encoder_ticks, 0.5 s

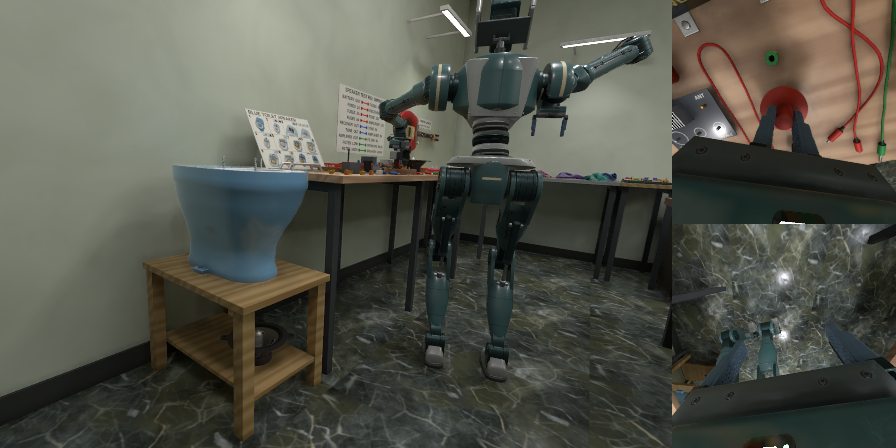R joints -23 122 24 126 114 -72 45, 348 -296 1025, 0 0 -100, 0 -100 0, 110. L joints 74 47 -78 60 81 -85 50, 562 403 867, -1 0 -100, 61 -79 0, 23. Torso joints 392. Base. Camera -1485 215 846, 95 25 -18, 27 -96 5
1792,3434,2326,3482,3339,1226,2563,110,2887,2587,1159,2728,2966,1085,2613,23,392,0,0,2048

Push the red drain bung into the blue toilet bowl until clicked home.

1792,3434,2326,3482,3339,1226,2563,110,2911,2764,1200,2920,2993,1007,2615,9,392,0,0,2048
